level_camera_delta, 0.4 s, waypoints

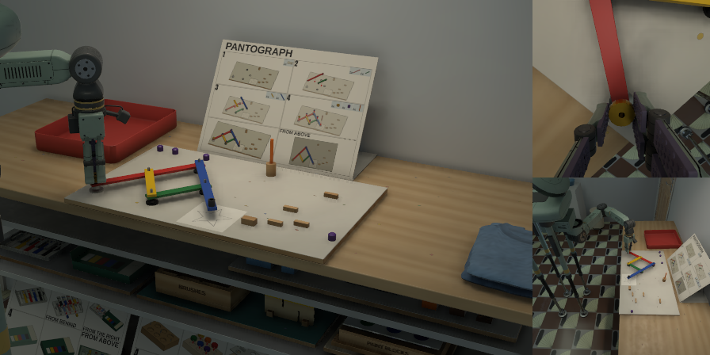R -379 695 1672, -1 100 0, 27 0 -96, 26. Base. Camera 753, 0 39 92, 100 0 0

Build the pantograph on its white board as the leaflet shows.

R501499500500603499493 B500500500
